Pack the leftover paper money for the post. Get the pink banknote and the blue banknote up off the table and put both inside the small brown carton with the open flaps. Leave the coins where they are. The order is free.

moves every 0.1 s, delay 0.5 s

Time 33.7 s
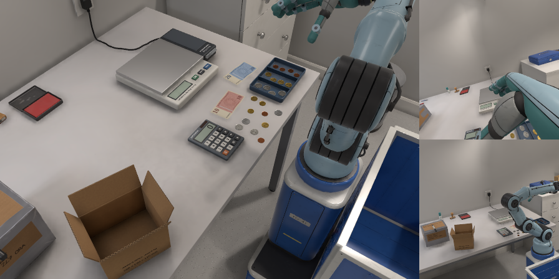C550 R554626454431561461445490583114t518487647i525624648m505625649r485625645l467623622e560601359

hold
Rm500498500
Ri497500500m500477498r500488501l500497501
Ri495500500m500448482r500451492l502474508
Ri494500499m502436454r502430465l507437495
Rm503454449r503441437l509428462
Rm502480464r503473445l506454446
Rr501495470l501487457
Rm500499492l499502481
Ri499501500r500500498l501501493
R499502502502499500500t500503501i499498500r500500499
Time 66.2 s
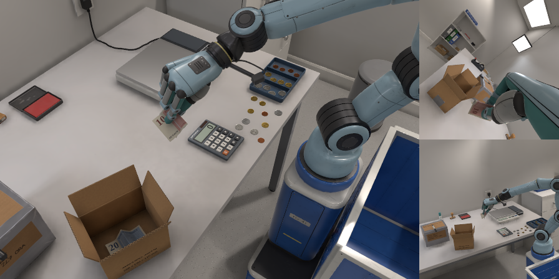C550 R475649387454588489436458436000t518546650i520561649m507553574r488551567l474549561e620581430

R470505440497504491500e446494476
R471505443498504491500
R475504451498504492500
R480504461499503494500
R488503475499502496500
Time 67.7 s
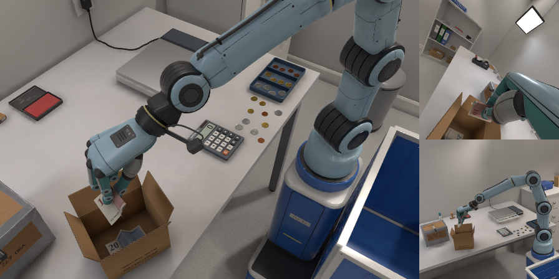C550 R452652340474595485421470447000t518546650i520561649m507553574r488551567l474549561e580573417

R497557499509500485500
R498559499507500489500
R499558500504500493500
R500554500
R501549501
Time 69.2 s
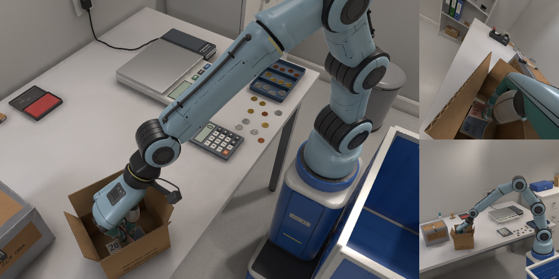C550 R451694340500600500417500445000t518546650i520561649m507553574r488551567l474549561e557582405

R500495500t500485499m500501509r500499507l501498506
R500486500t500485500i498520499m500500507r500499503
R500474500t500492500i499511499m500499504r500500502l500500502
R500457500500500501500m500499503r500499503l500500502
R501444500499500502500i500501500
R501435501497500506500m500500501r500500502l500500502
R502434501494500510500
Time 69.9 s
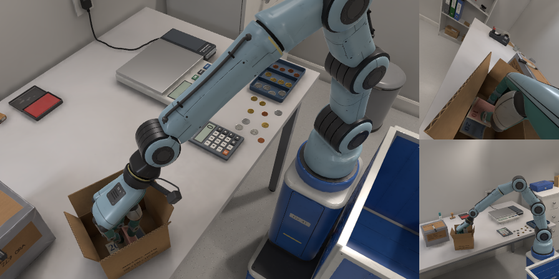C550 R451693340500600500417500445012t518534648i518574650m507553585r488549575l475547567e557581405

R503440502492500513500
R503452502492500514500l501499501
R502470502494500510500
R501485501
hold
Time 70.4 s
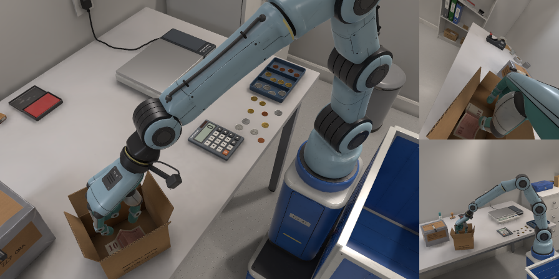C550 R451674340497600498417496445020t518529648i518582649m507552588r488548578l474547570e567577410

hold
hold
R508490504498500504500t500498500i500502500
R517481510495500508500t500495500i500505500
R530472518493500512500t500491500i500509500
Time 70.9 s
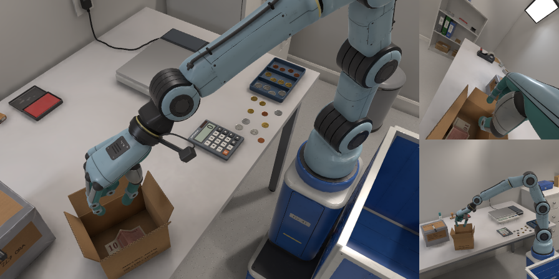C550 R452659340482598490418480446020t518529648i518582649m508552589r488548579l475546571e575574414

R540471524492500513500t500489500i500510500
R547475528493500512500t500489500i500511500
R551479530494500511500t500489500i500511500e567504535
R552484532495500508500t500489500i500511500e567509535
R551487532496500507500t500488500i500511500e565513533
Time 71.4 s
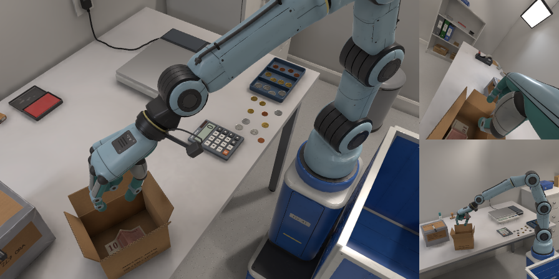C550 R455654342476596486420472447027t518524648i518587649m507552589r488548579l475546571e582573418

R545492528t500488500i500511500e556515528
R536495522498500503500t500489500i500511500e544514522
R522499514t500489500i500510500e527508513
R511500507t500490499i500510499
Rt500492499i500508499
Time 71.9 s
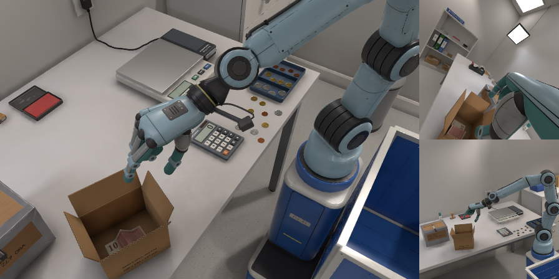C550 R475645353462590478425456450054t518507648i518605649m507552589r488548579l475546571e609575432

Rt500495499
hold
hold
hold
hold
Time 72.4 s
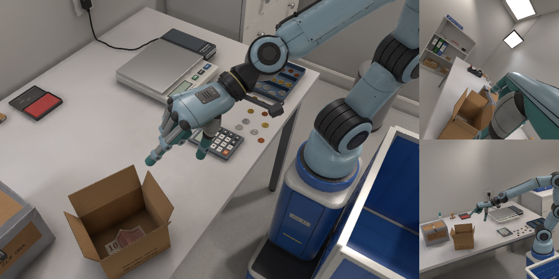C550 R484644359459588476427453451081t518488647i518623648m507552589r488548579l475546571e621579438

hold
hold
hold
hold
hold
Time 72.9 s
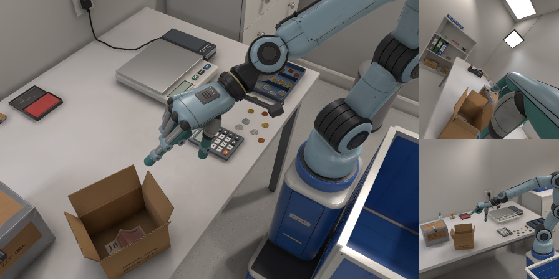C550 R484644359460588476427453451083t518487647i518623648m507552589r488548579l475546571e621579438

hold
hold
hold
hold
hold
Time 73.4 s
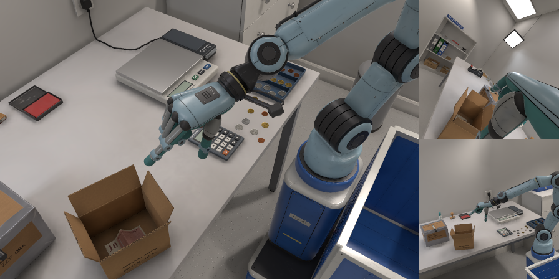C550 R484644359460588476427453451083t518487647i518623648m507552589r488548579l475546571e621579438

done
